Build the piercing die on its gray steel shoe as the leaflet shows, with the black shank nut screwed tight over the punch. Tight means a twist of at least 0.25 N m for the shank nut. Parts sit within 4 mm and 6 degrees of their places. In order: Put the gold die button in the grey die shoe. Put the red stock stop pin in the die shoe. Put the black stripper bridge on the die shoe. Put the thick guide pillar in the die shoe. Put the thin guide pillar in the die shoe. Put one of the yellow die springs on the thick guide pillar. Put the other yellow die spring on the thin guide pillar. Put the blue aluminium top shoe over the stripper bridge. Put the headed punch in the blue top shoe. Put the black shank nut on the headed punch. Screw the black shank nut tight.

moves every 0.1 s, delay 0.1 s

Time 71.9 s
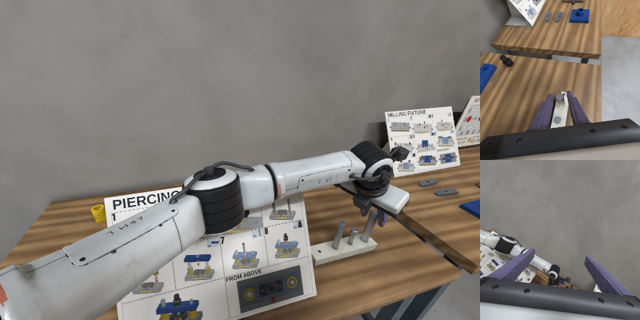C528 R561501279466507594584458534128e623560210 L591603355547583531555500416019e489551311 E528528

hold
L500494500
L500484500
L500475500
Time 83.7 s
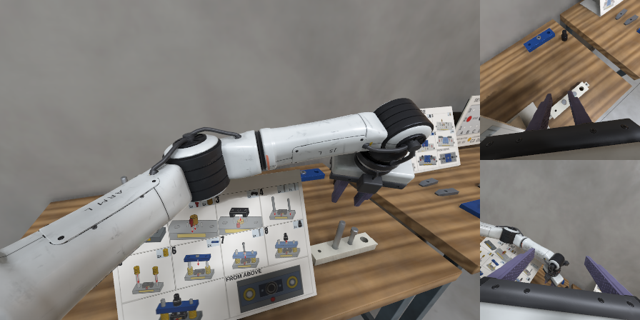C528 R561501279466507594584458534128e623560210 L566588350513588545596501471040e483542315 E528528

L501510499
hold
hold
hold
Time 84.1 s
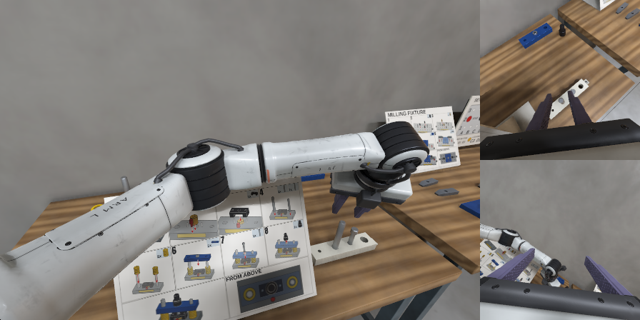C528 R561501279466507594584458534128e623560210 L566592350513588545596500471040e483543315 E528528

L500510500
L500520500
L500526500
L500525500
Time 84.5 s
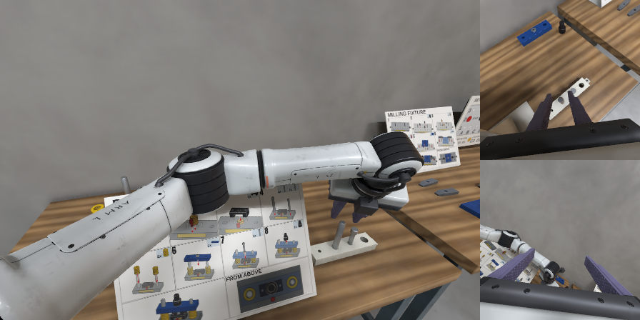C528 R561501279466507594584458534128e623560210 L566601350513588545596500471040e483547315 E528528

L499521500
L500515500
L500508500
L500503500
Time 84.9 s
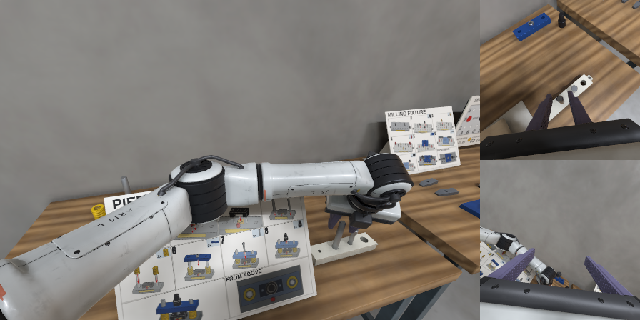C528 R561501279466507594584458534128e623560210 L566606350513588545596500471040e482550315 E528528

hold
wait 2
L500500500500500499460
hold
L500500500500500500500
